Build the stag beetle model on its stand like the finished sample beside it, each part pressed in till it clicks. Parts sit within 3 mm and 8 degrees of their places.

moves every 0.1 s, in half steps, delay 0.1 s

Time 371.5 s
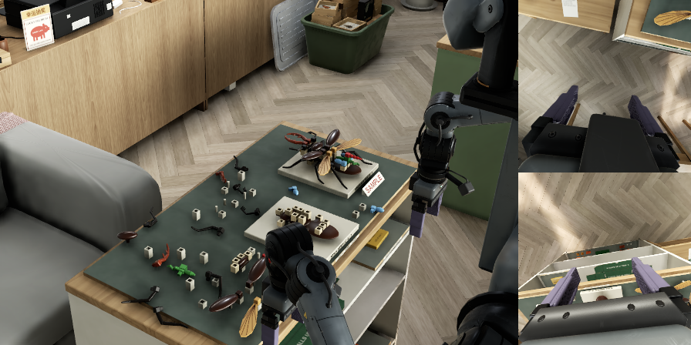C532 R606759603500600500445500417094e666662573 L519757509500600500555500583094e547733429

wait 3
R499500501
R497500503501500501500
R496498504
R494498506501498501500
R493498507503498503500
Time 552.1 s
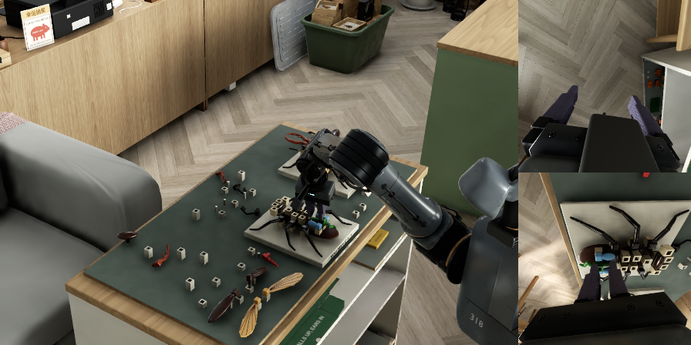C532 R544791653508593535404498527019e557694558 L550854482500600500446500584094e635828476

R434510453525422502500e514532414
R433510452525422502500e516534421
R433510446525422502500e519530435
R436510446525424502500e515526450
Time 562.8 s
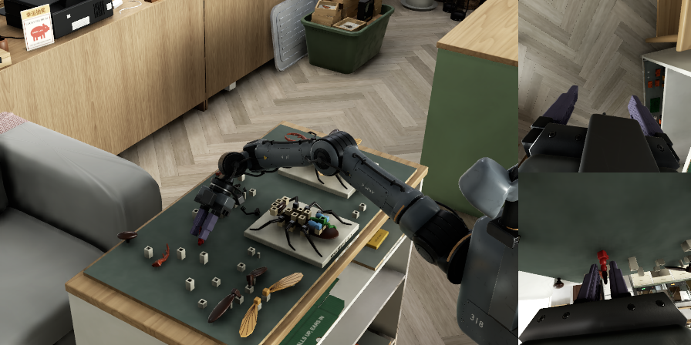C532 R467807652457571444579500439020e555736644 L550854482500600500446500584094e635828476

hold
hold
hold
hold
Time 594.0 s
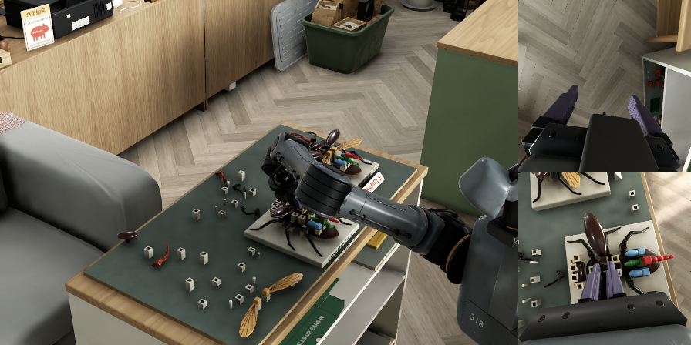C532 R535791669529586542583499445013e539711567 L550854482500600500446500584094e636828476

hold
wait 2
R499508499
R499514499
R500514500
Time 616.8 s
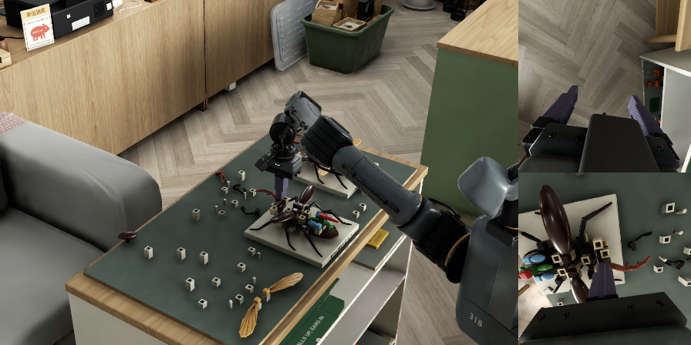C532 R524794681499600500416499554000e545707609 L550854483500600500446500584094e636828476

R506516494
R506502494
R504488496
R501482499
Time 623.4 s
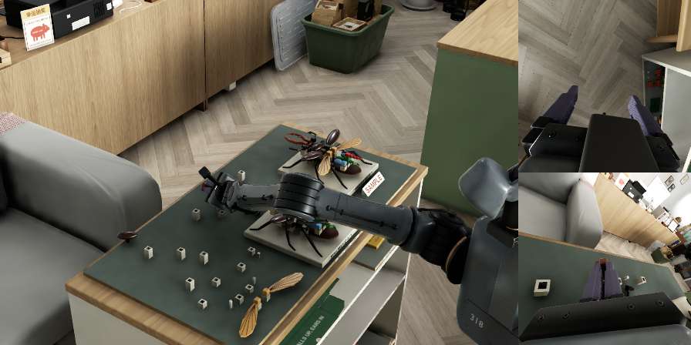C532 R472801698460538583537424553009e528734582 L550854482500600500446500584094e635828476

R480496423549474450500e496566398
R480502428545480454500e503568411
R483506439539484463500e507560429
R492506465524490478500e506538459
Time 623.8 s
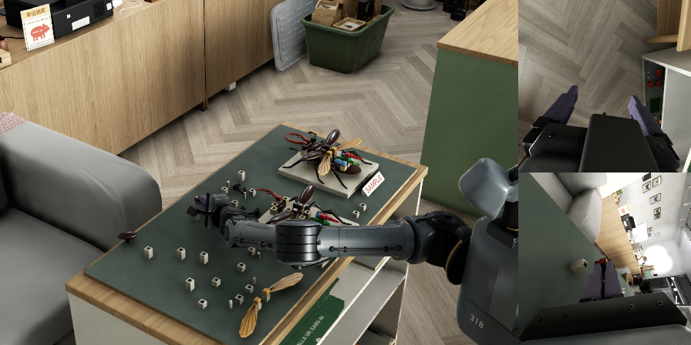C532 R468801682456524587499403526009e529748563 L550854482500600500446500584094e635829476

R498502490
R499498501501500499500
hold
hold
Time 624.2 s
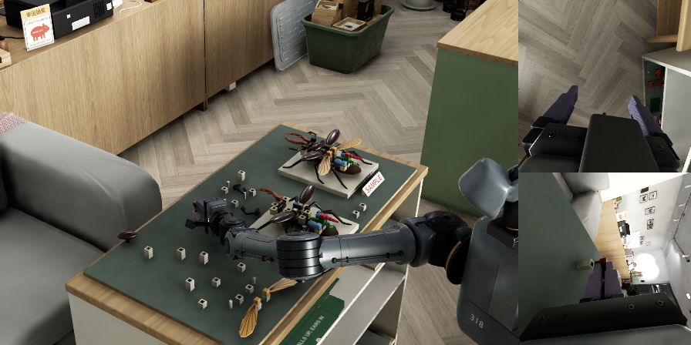C532 R467801681456522587495403522009e529750561 L550854482500600500446500584094e635829476

R500504497499498501500
R499508499497498503500
R500510500
R500512500
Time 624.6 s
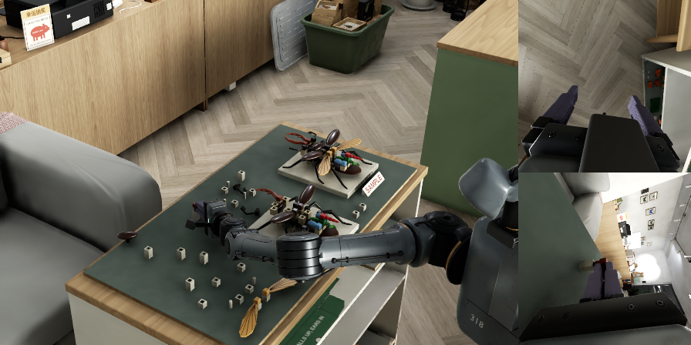C532 R467802681455522586496403523009e529750561 L550854482500600500446500584094e635829476

R500512500
R500508500
hold
R500500500
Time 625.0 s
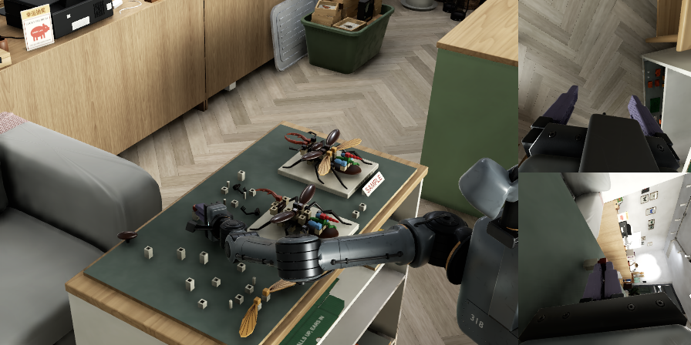C532 R467804681455522586496403523009e529752561 L550854482500600500446500584094e635829476

R500500500
hold
R500500500500500500510
hold
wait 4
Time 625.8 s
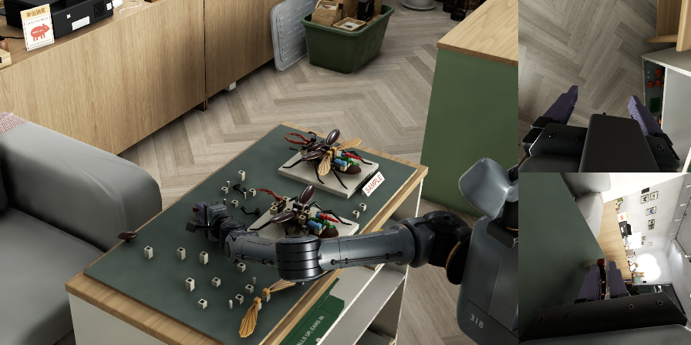C532 R467804681455522586496403523019e529752561 L550854482500600500446500584094e635829476

R501498496
R512492476
R522478460
R516450466
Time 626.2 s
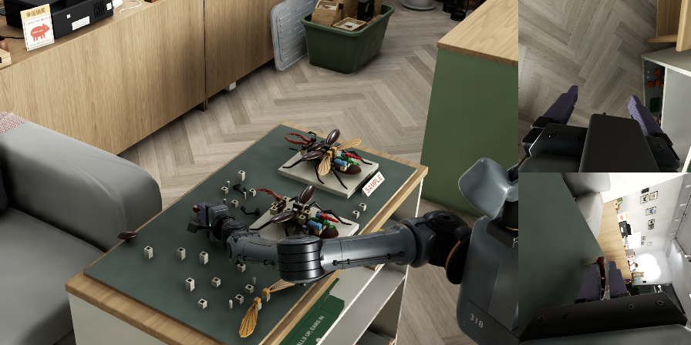C532 R470802676454522586496403523019e530749556 L550854482500600500446500584094e635829476

R505424486499500499540e514438480
R499418501496498496540e513428496
R497430506490496490540e513426507
R497466506478490479540e512422525
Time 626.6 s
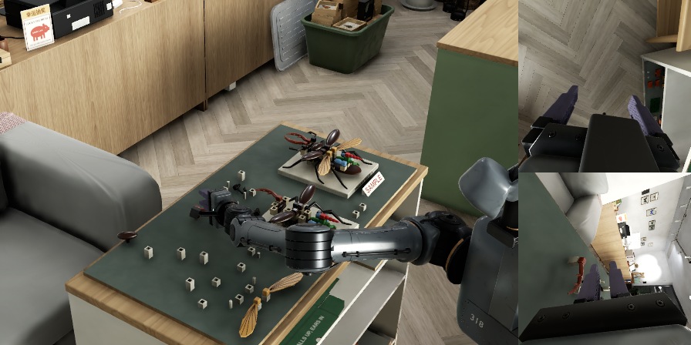C532 R470786675454527585492404527035e533735554 L550854482500600500446500584094e635828476

R499498507467484468540e509420548
R499516510461480462540
R499522510458480460533
R500524508457480458500e509444603
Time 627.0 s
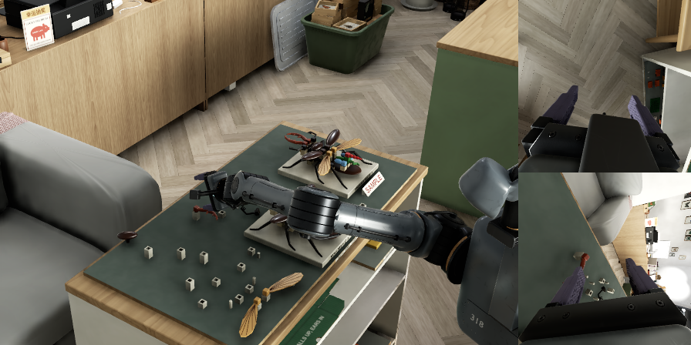C532 R470788676456561566463421548089e535719568 L550854482500600500446500584094e636828476

R501524504454478458500
R503524503454478458500
R504522504456480460500
R504520504456480460500
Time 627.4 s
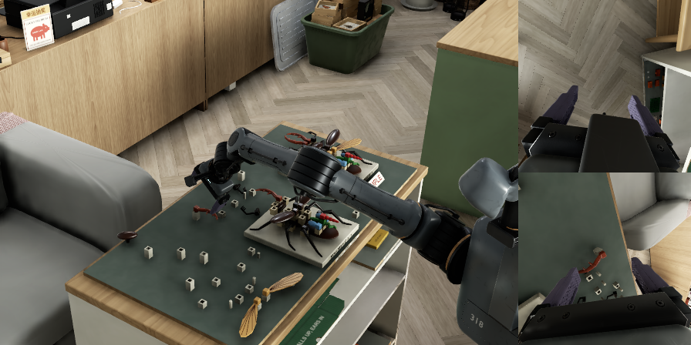C532 R470793677472590535434456561093e537714595 L550854482500600500446500584094e636828476

R507520504458480460500e534534666
R507520504464482465500e538556651
R503520503470484471500e530582624
R506514503477490478500
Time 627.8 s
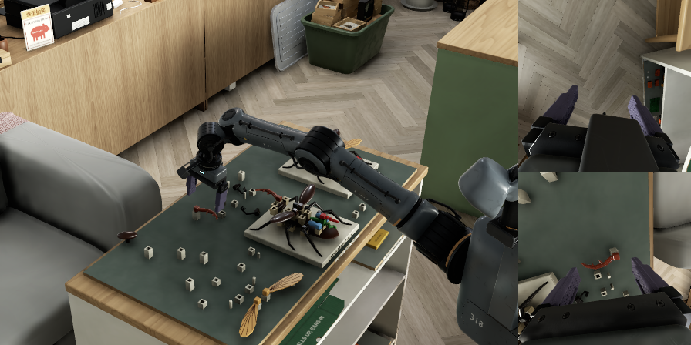C532 R471797678496600505419493558093e544726628 L550854483500600500446500584094e636828476

R506504503487496490500
hold
R500500500
hold
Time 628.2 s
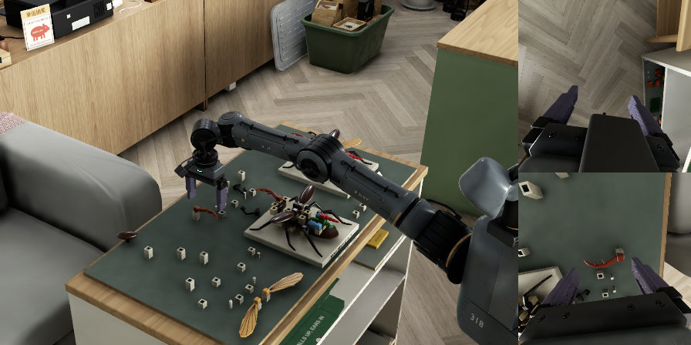C532 R472798678500600500417500556093e545732632 L550854482500600500446500584094e636828476

hold
R499508499506500506500
R503512497511500511500
R506510494512500514500
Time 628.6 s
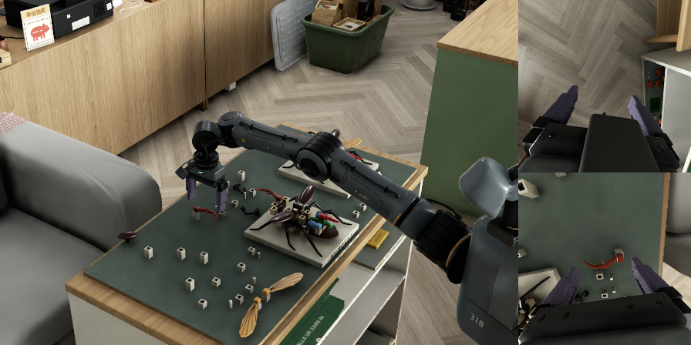C532 R472799678496600504417494556093e544727628 L550854482500600500446500584094e636828476

R506508497509500514500
R503514500506500508500
R500522503
R497528503
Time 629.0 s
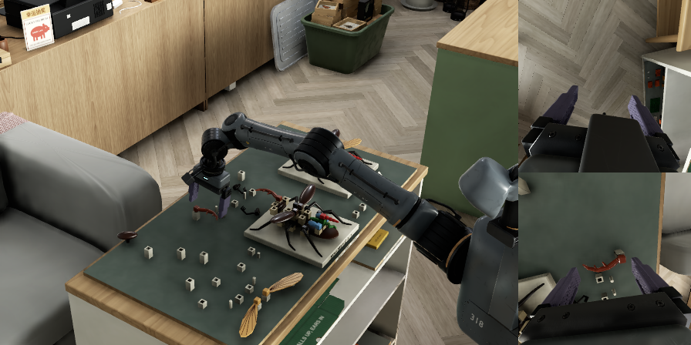C532 R473803678489599509418486556093e542722622 L550854482500600500446500584094e636828476

R497528503
R499522501
R499514501
hold
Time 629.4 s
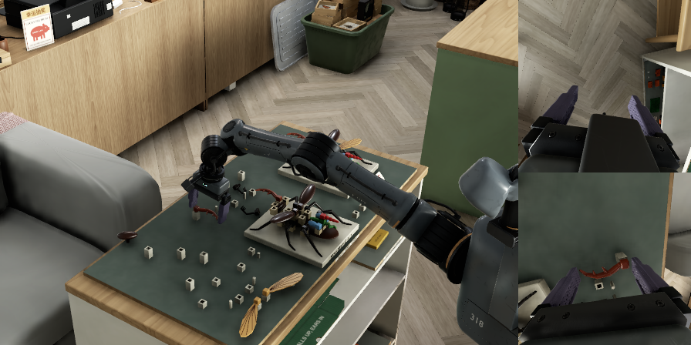C532 R472808678489599509418486556093e541725622 L550854482500600500446500584094e636828476

hold
R500500500500500500460
R500500500500500500460
R500500500500500500460
R500500500500500500460
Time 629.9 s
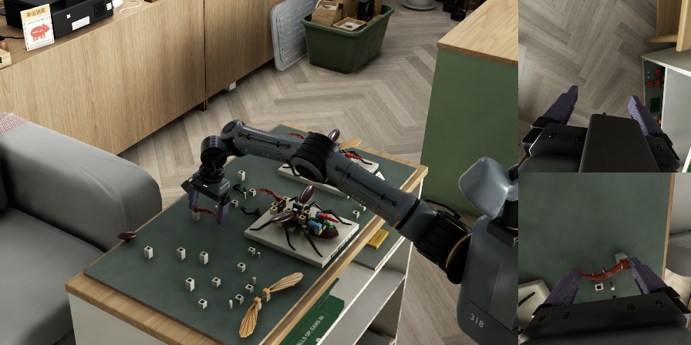C532 R472808678489599509418486556083e541726622 L550854482500600500446500584094e636828476

R500500500500500500490
R500500500500500500490
R500500500500500500490
R500492500
R500484500
R500476500
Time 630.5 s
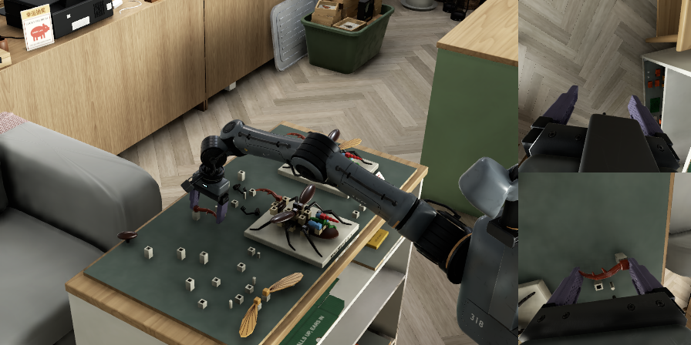C532 R472807678489599509418486556082e541725622 L550854482500600500446500584094e636828476

R500474500
R500482500
hold
hold
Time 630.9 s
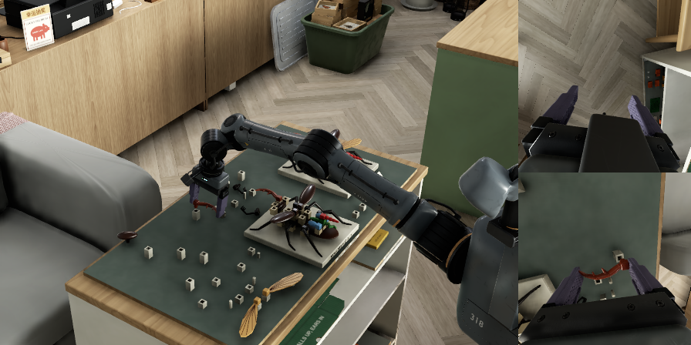C532 R472802679489599509418486556082e542723623 L550854482500600500446500584094e636828476

hold
R514490500496534501500
R530482501492568503500
R537478502492580503500
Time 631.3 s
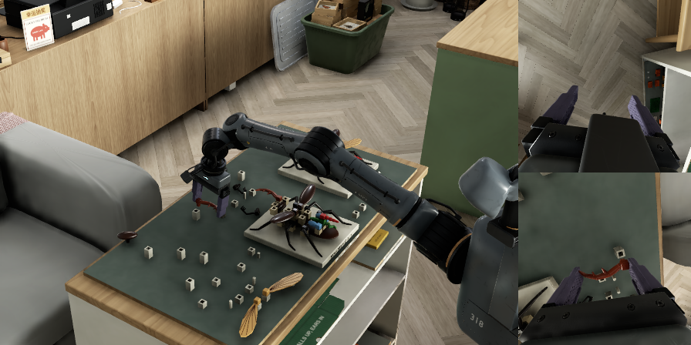C532 R475800679490599508435488575082e544719621 L550854482500600500446500584094e636828476

R538478501492580503500
R537478499492580503500
R535478501492580503500
R537478502492580500500
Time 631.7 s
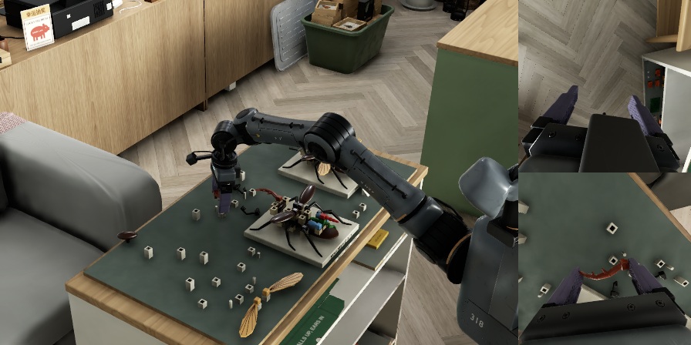C532 R484796679492599507491493599082e549709620 L550854482500600500446500584094e636828476

R535478501492580500500
R535480501492580500500
R535478501493580502500
R535478501494580500500
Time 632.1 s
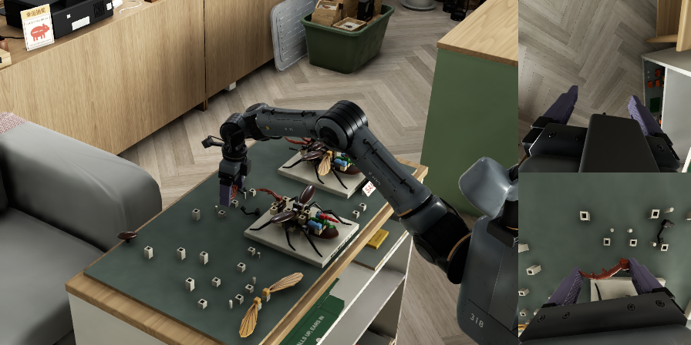C532 R492791679495600504551499586082e556702621 L550854482500600500446500584094e636828476

R535478501494580500500
R534478502494580500500
R534478502494580500500
R535478501494580497500
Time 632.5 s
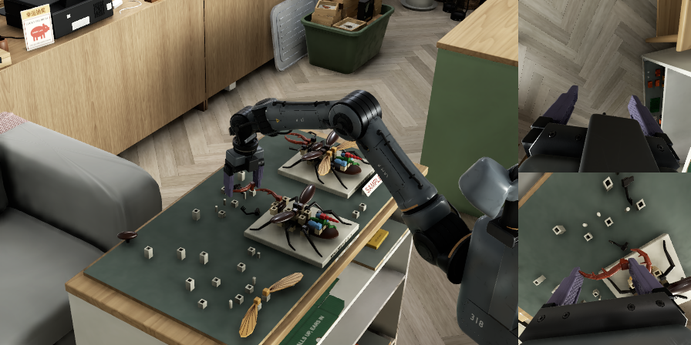C532 R499786679496600502591503541082e563696622 L550854482500600500446500584094e636828476

R535480501494580497500e520484494
R534480502497580497500e511484486
R534478502497578497500e511484486
R533484501496574499500e510486490
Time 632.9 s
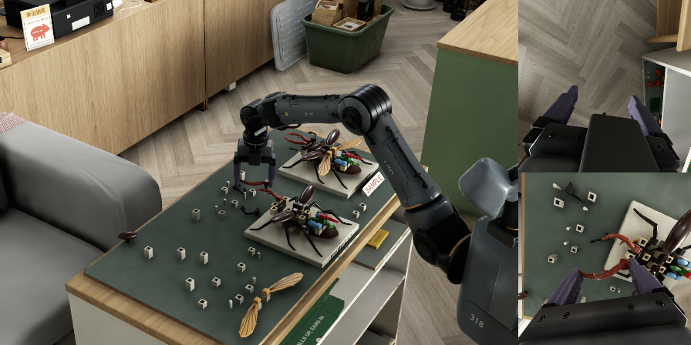C532 R507781680499600501598501481082e567692620 L550854482500600500446500584094e636828476

R530494501496568499500e507490493
R521512501499552499500e499498496
R513532501499532499500e490508499
R507550501499516499500e476518502
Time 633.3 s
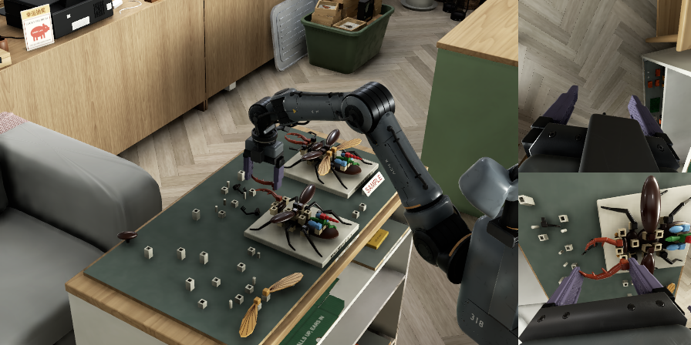C532 R512784680500600499583500445082e567691620 L550854482500600500446500584094e636828476

R503558500e467524499
R500540500
hold
hold
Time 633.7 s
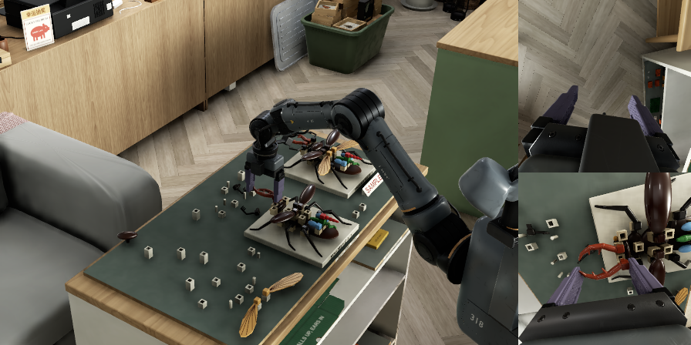C532 R512792680500600499582500443082e562695620 L550854482500600500446500584094e636828476

hold
hold
R500506500497498500500
R501512501493498499500
R500514503e492516511
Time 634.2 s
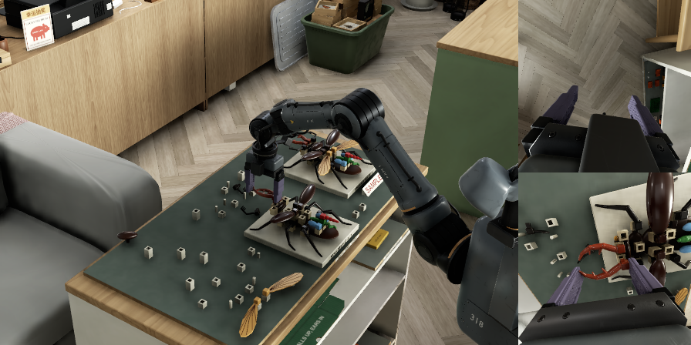C532 R512793680500600497582498444082e563696622 L550854482500600500446500584094e636828476

R499512501e486512500
R500512500e490508499
R500512500
hold
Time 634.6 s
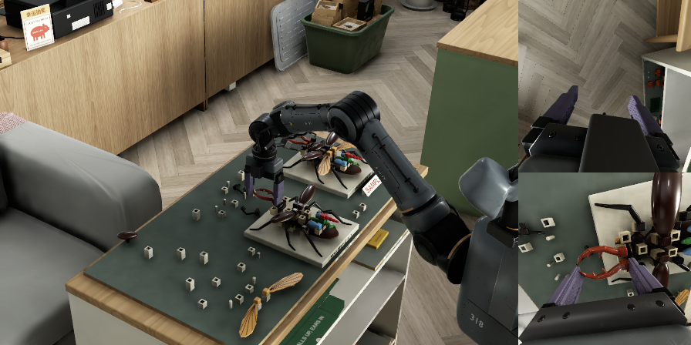C532 R512796680501600496583497444082e560698622 L550854482500600500446500584094e635829476

R500502500
hold
hold
R500500500500500500510
R500500500500500500509
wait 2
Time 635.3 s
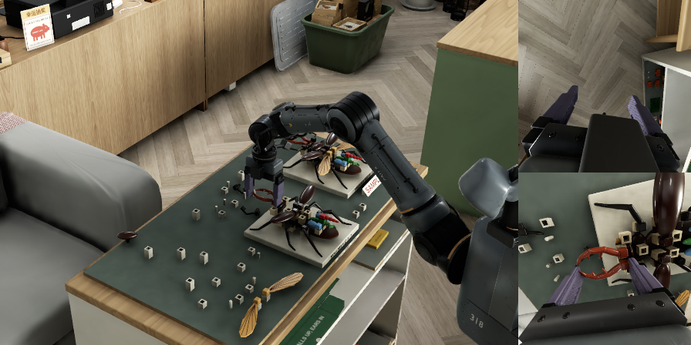C532 R512796680501600496583497444092e560698622 L550854482500600500446500584094e635828476

R500490500
R500470500
R500468503
R500484503
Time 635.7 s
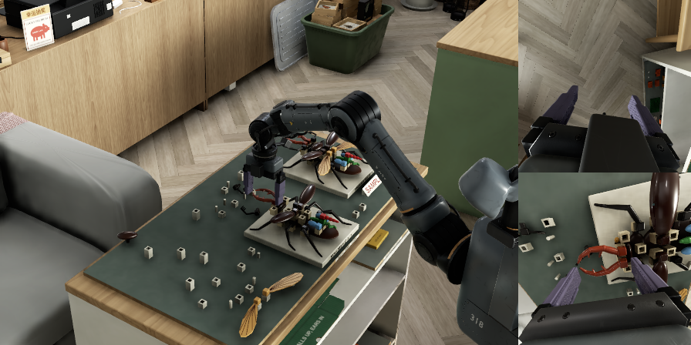C532 R512792681501600496583497444091e562696621 L550854482500600500446500584094e635828476

R510494493501498501460
R525492477504498501460
R535494470504498501460e495474448
R536502471504498501460e488482449
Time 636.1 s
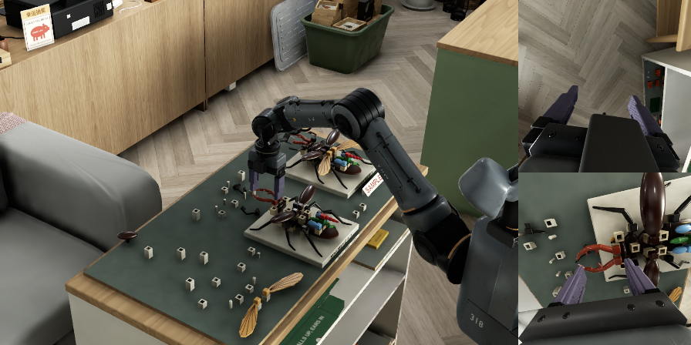C532 R516790678500600498583499444055e562692615 L550854482500600500446500584094e635828476

R525506480503498500460
R511504491501500499466
hold
R500498500500500500500
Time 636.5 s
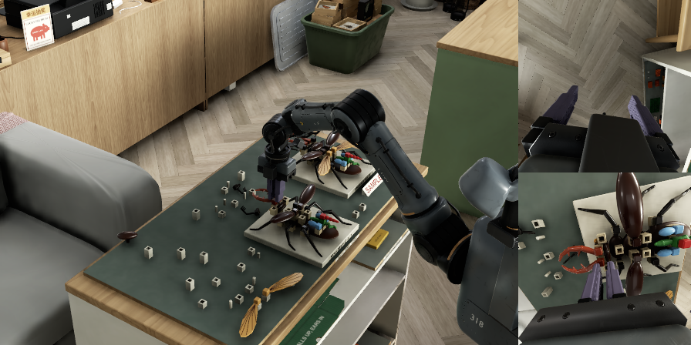C532 R521791674500600500583500445000e561691610 L550854482500600500446500584094e636828476

hold
hold
hold
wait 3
R500504500
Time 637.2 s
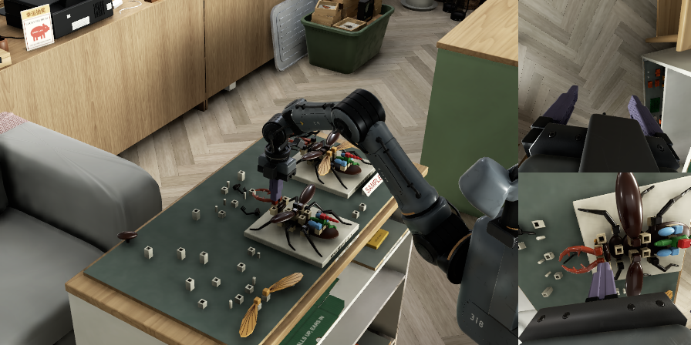C532 R521791674500600500584500445000e561691610 L550854482500600500446500584094e636828476

R499512501
R500518500
R499522499
R500526497
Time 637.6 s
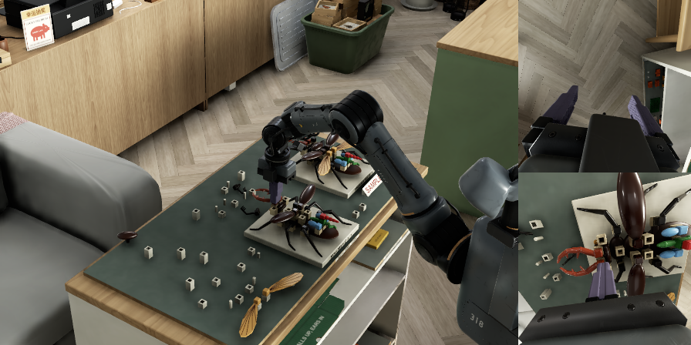C532 R520793674500600500584500445000e560692610 L550854482500600500446500584094e636828476

R503534497497500500500
R504538496
R506538494
R507530493
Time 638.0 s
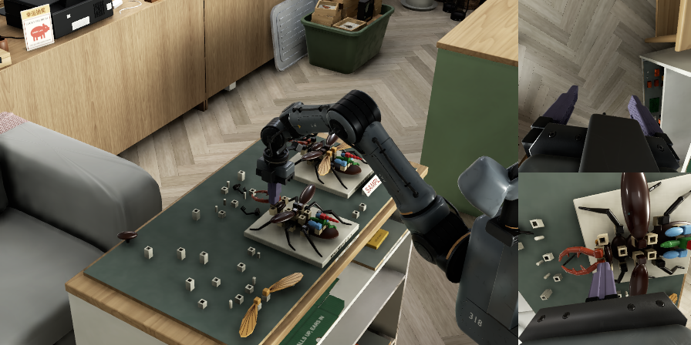C532 R519794675500600501584501445000e559692610 L550854483500600500446500584094e636828476

R508516494497500500500
R507502496
R507488496
R504482499
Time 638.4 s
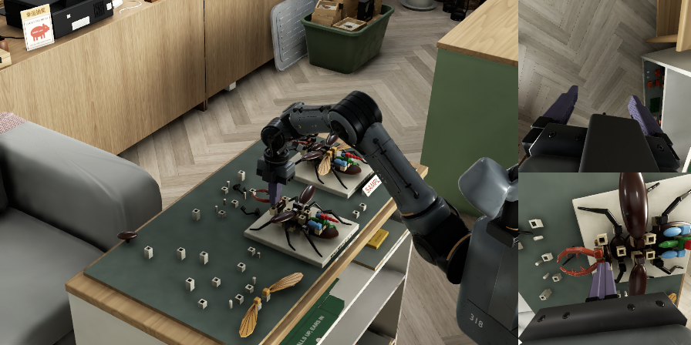C532 R520793674500600500584500445000e560692610 L550854482500600500446500584094e635828476

R499486501501500501500
hold
R499500499500500500500
R501500499
